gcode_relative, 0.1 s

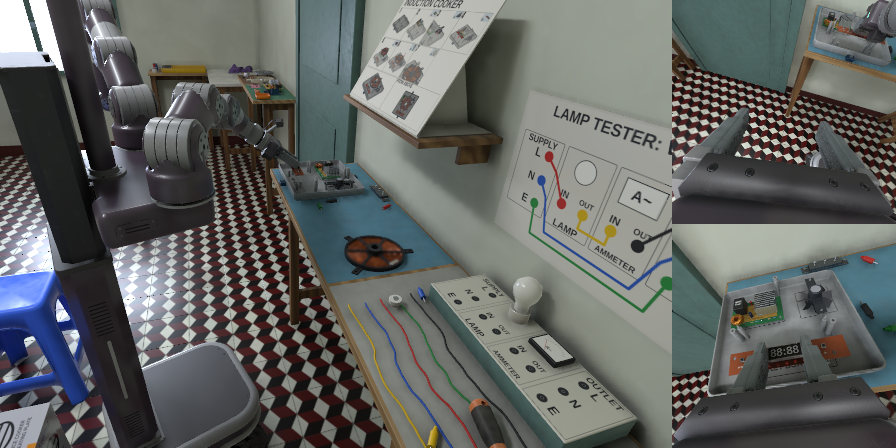R 559 204 88, 75 -26 -61, -33 -95 0, 46. L 215 505 141, 74 -13 -66, -19 -98 -2, 94. Base. Camera -140 -994 603, 53 70 -49, 81 -58 5

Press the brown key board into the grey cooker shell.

T1 G91 G1 X0.1 Y-0.1 Z-7.7 A-0.2 B-0.5 C0.4 S35.8
